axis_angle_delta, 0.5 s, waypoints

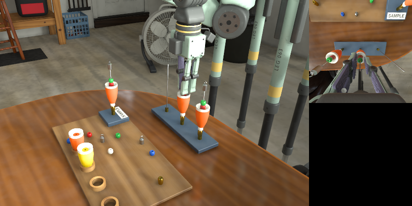R 503 95 903, 0 0 -100, -10 -99 0, 21. Base. Camera 1004 630 1258, -52 -70 -49, -80 59 1

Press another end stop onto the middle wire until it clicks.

position: 1.6 -0.2 0.1; rotation: -0.71 0.71 0.06 0.1; gripper: 2.7
base: 0.0 0.0 0.0
